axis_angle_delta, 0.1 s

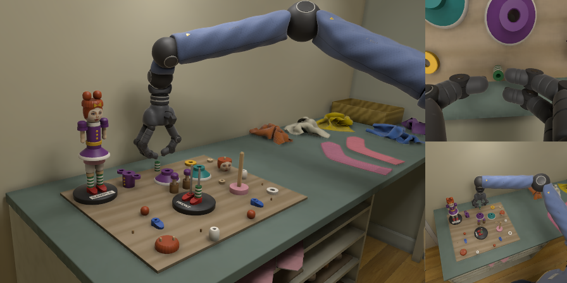R 969 -97 59, 0 1 -100, 43 90 1, 20, tips 0 -22 158, 15 20 160, -15 20 160. Camera 290 885 488, 42 -86 -30, -89 -46 6

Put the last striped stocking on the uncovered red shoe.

position: 0.0 -0.1 -0.2; rotation: -0.66 -0.75 -0.02 0.5; gripper: 2.0; thumb: 0.0 0.0 0.0; index: 0.0 -0.1 0.0; middle: 0.0 0.0 0.0
